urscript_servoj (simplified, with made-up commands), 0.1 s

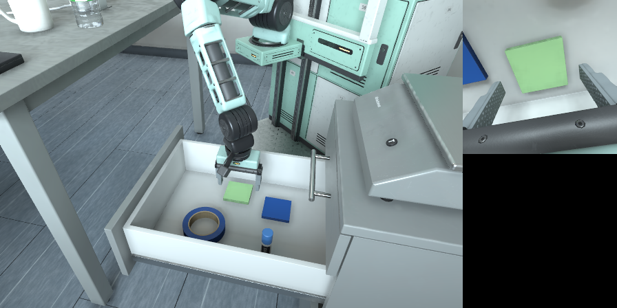R joints -19 67 36 99 122 -41 44, 560 220 43, -8 -8 -99, 71 -71 0, 100. Torso joints 299. Camera 918 763 656, -41 -67 -61, -85 52 0
servoj([-0.3249, 1.1769, 0.6354, 1.7366, 2.1297, -0.7232, 0.7612])
rq_move(23)
set_torso([0.299])

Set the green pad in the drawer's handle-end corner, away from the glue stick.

servoj([-0.3331, 1.2063, 0.6218, 1.7151, 2.1161, -0.7124, 0.7623])
